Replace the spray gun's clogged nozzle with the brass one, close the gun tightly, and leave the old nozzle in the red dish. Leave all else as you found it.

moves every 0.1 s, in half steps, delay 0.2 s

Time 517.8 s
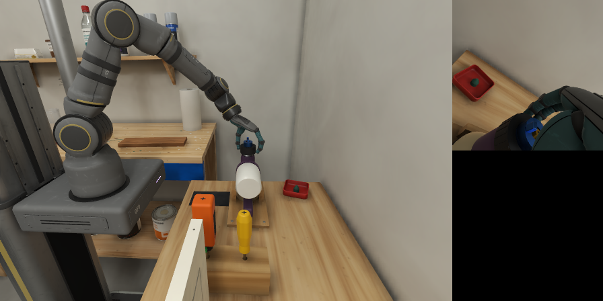C523 R517575425499600500595501470056t512505605i518574605m503574605e440486391

R502502499502394499500e520510414
R505500497502398499500
R506498498503392501500
R507490500506380501500
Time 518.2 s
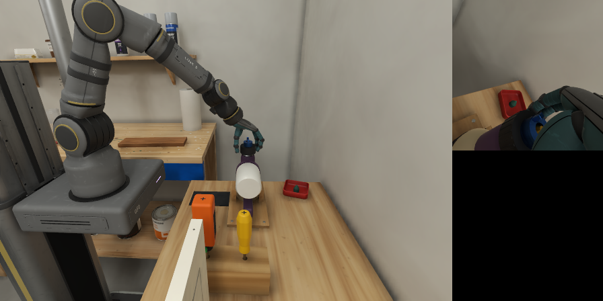C523 R516577425499600497590502543056t512505605i518574605m503574605e439486377

R507486500507368500500
R507486496507360500500
R506492494506354501500
R502498496504350502500
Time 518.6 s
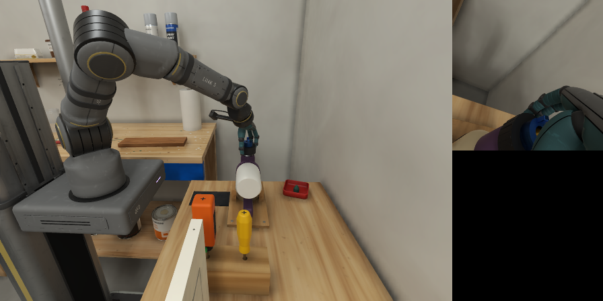C523 R516576426500600497546502589056t512505605i518574605m503574605e450500355

R502502499502364503500
R498502501502390503500
R497500499501424502500
hold
